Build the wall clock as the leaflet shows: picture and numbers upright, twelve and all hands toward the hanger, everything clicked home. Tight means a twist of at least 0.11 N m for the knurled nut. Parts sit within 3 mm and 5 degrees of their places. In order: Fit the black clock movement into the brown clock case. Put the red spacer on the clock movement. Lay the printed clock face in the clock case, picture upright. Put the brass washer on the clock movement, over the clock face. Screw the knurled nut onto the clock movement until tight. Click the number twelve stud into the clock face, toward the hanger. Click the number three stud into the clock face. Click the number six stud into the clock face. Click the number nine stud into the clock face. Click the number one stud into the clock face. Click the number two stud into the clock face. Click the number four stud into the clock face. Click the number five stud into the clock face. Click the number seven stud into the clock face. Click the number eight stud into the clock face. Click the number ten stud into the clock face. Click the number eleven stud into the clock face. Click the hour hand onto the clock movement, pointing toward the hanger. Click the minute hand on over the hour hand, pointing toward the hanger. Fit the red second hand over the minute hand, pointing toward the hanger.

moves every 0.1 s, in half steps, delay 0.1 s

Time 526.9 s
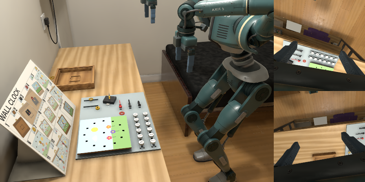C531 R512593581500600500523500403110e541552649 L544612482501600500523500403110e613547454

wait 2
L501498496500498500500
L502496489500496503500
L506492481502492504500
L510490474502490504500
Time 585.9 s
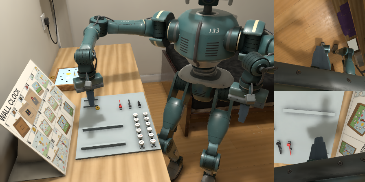C531 R447650469500600501410501456000e451588543 L588639425501600501416500555000e660594441

R491500533500484500500
R485500554500474500500
R481500573500462500500
R476500596500450500500
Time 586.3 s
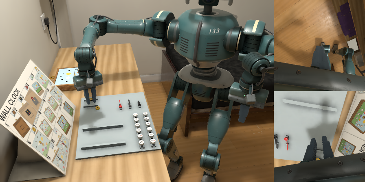C531 R445651477500600501417501444025e448589553 L588639425501600501416500555000e660594441

R474504610500442500500
R471516616500440500500
R472528608501440501500
R479546584501446501500
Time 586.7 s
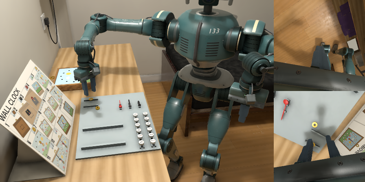C531 R440652499500600500447500415034e448594576 L588639425501600501416500555000e660594441

R486558556503456500500
R492554529501470499500
R498540511500480500500
R500522503
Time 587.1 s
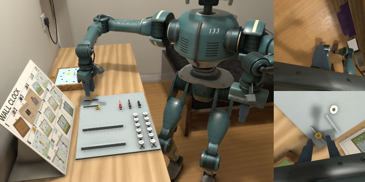C531 R437663510500600500473500404034e449597583 L588639425501600501416500555000e660594441

hold
hold
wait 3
R497500500
hold
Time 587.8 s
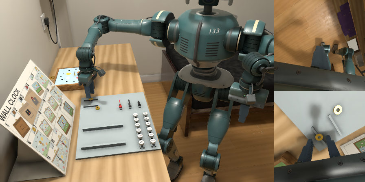C531 R437665510499600500476500403034e449597583 L588639425501600501416500555000e660594441

hold
hold
R501512501
R501524501
R501528501
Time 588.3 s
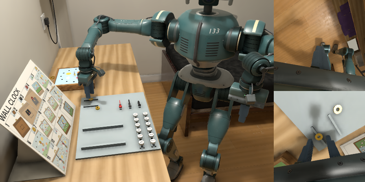C531 R437666510500600501476500403034e449598583 L588639425501600501416500555000e660594441

R500524500
R499514501
hold
hold
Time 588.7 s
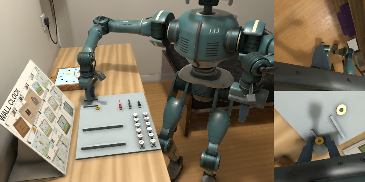C531 R437670510499600500476500403034e449598582 L588639425501600501416500555000e660594441

hold
R500500500501500499466
hold
hold
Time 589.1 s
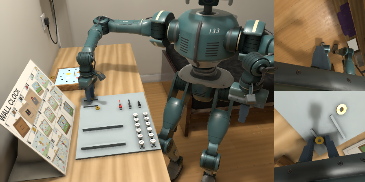C531 R437670510500600501476501403022e449598582 L588639425501600501416500555000e660594441

hold
hold
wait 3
R500486500
R500470503
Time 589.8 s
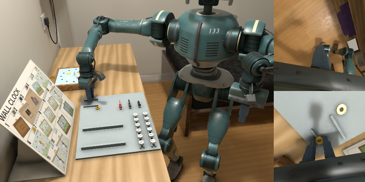C531 R437670510500600501476501403020e449598582 L588639425501600501416500555000e660594441

R496448507
R491436519
R477434542
R464442565
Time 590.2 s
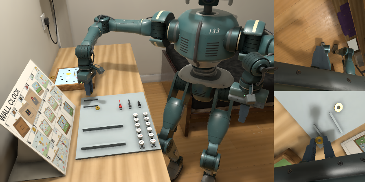C531 R436659513500600501476501403020e450597587 L588639425501600501416500555000e660594441

R453460579
R449478587
R448490591
R446496592
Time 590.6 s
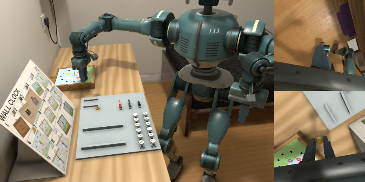C531 R426651530500600501476501403020e455600600 L588639425501600501416500555000e660594441

R446500592e525522543 Le501500499
R448502591e522524535
R448506591
R449510589
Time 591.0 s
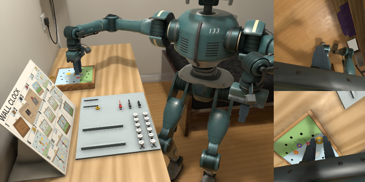C531 R415651549501600501476501403020e461604609 L588639425501600501416500555000e661594441

R454516578
R461522565
R474528542
R488528522
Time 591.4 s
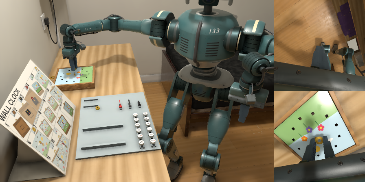C531 R406655565501600501476501403020e463605612 L588639425501600501416500555000e660594441

R496518504
hold
hold
R500500500
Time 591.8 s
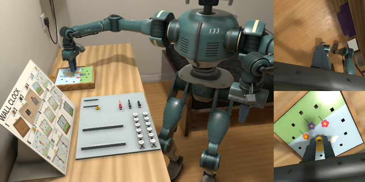C531 R405658566500600501476501403020e464605612 L588639425501600501416500555000e660594441

R500502500
R500510500
R501518501
R501520501
R500516500
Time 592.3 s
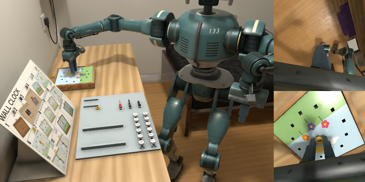C531 R405661566500600501476501403020e464605612 L588639425501600501416500555000e660594441

R500512500
R500508500
hold
hold
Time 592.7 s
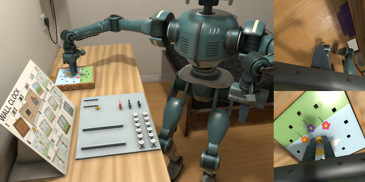C531 R405663566500600501476501403020e464605612 L588639425501600501416500555000e660594441

hold
R500504500
R500508500e497504497
R500510500e497506497
R499508499e499504499
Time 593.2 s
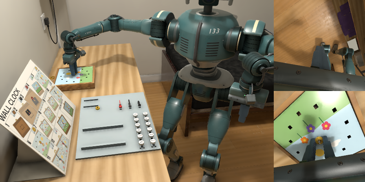C531 R405664566500600501476501403020e464606612 L588639425501600501416500555000e660595441

R500504500e497500497
Re499498499
hold
hold
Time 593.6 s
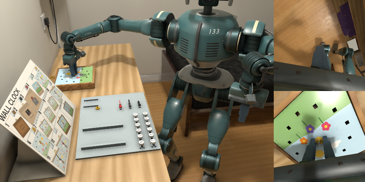C531 R405665566500600501476501403020e464605612 L588639425501600501416500555000e660594441

R500500500499500499514
hold
R500500500500500500500
hold
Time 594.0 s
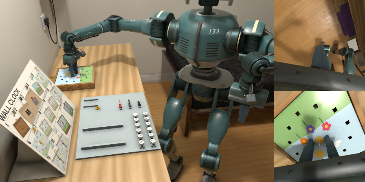C531 R405665566501600501476501403034e464605612 L588639425501600501416500555000e660594441

hold
hold
R500482500
R503464497
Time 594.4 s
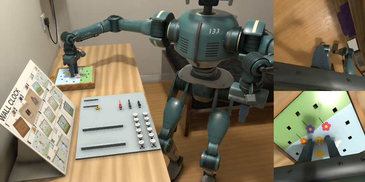C531 R405664566501600501476501403034e464605612 L588639425501600501416500555000e660594441

R511446483500506500500
R524440460500512500500
R543452425500520500500
R559472396500526500500
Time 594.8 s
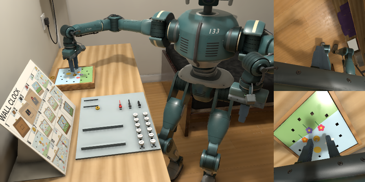C531 R410653558500600501468501405034e462604611 L588639425501600501416500555000e660594441

R568488383501528499500
R571496380500528500500
R571500380500528500500
R571500380500528500500
